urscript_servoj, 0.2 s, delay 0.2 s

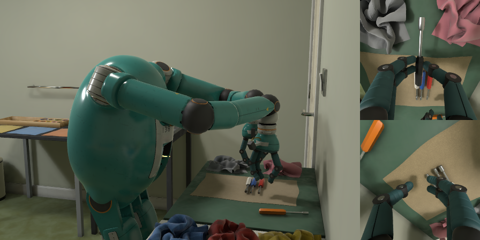R joints 77 35 -64 83 77 -92 -86, 495 -80 889, -1 0 -100, -84 54 1, 27, tips 0 -23 145, 12 22 147, -12 22 147. L joints 65 41 -54 101 -110 99 65, 441 116 884, 1 0 -100, 100 -2 1, 13, tips 0 14 146, 12 -16 147, -12 -15 147. Torso joints 486. Base. Camera 572 -1354 1299, -27 95 -17, 96 27 -1
servoj([1.3438, 0.6148, -1.1119, 1.4483, 1.3474, -1.5982, -1.5062]) # right
rq_move(200) # right
set_thumb([0.000, -0.023, 0.145]) # right
set_index([0.012, 0.022, 0.147]) # right
set_middle([-0.012, 0.022, 0.147]) # right
servoj([1.1407, 0.7174, -0.9464, 1.7674, -1.9123, 1.7212, 1.1375]) # left
rq_move(230) # left
set_thumb([0.000, 0.014, 0.146]) # left
set_index([0.012, -0.016, 0.147]) # left
set_middle([-0.012, -0.015, 0.147]) # left
set_torso([0.486])
set_base([0.000, 0.000, 0.0000])

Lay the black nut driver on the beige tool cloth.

servoj([1.3231, 0.6689, -1.0834, 1.4218, 1.3487, -1.6048, -1.3797]) # right
rq_move(199) # right
servoj([1.1804, 0.6176, -0.9757, 1.7115, -1.9328, 1.7284, 1.1939]) # left
rq_move(255) # left
set_thumb([0.000, -0.001, 0.140]) # left
set_index([0.012, -0.003, 0.143]) # left
set_middle([-0.012, -0.005, 0.143]) # left
set_base([0.000, 0.000, -0.0001])
